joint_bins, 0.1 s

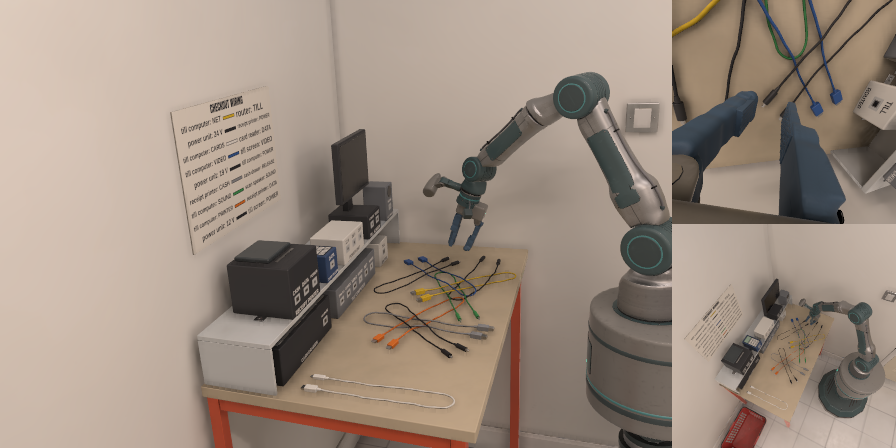R joints 19 24 108 14 31 58, 590 -161 899, 32 2 -95, 95 3 32, 34. Torso joints 79. Base. Camera 8 1621 1594, 46 -83 -31, -88 -46 -8

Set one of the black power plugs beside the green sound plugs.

125 127 132 108 119 170 95 128 128 128 128
